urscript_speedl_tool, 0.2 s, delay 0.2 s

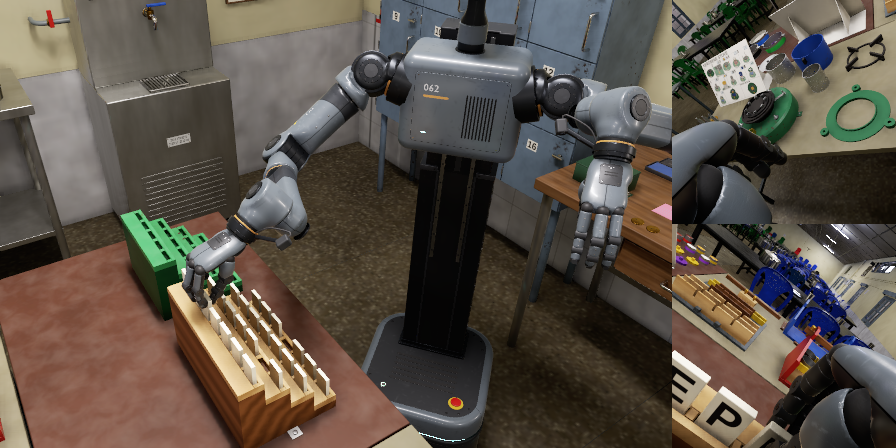R -240 754 857, -21 97 -15, -80 -26 -54, 3, tips 17 35 123, 24 56 124, 6 55 124, -13 40 66. L 429 575 818, 0 100 0, 32 0 95, 96, tips 17 13 122, 29 -106 123, 6 -107 125, -18 -107 121. Camera 954, 1 56 83, 100 -1 0

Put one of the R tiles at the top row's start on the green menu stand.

speedl(in_tool([-0.041, 0.038, -0.145, 0.00, 0.00, 0.00]), a=5) # right
rq_move(255) # right
set_thumb([0.000, 0.000, 0.000]) # right
set_index([0.000, 0.000, 0.000]) # right
set_middle([0.000, 0.000, 0.000]) # right
set_ring([0.000, 0.000, -0.006]) # right
speedl(in_tool([0.000, 0.000, 0.000, 0.00, 0.00, 0.00]), a=5) # left
rq_move(0) # left
set_thumb([0.000, 0.000, 0.000]) # left
set_index([0.000, 0.000, 0.000]) # left
set_middle([0.000, 0.000, 0.000]) # left
set_ring([0.000, 0.000, 0.000]) # left
